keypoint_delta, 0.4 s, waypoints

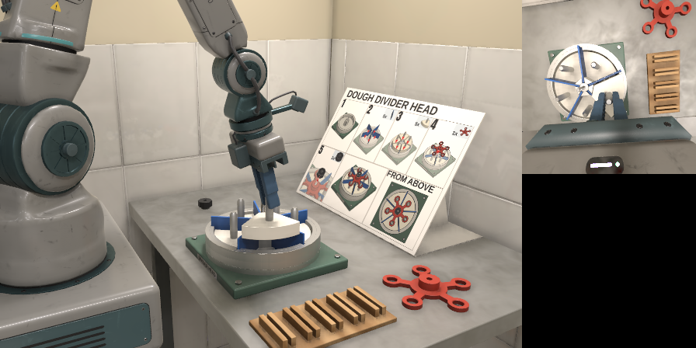R 14 295 811, 21 97 11, 45 0 -89, 13. Base. Camera 1257, 0 30 96, 100 0 0

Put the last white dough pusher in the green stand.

R499521503507500490495500512 B500500500
